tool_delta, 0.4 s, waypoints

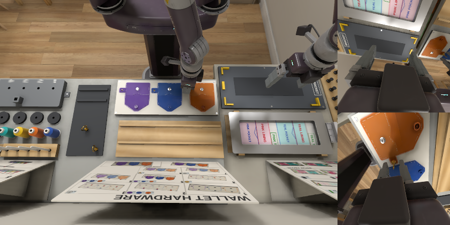R 71 630 321, 1 100 0, -16 0 -99, 32. L 374 504 272, 0 100 0, -100 0 1, 94. Base. Camera 682, 0 95 32, 100 0 0

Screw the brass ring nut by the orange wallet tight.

R500501500500500399500 L500500500500500500500 B500501500
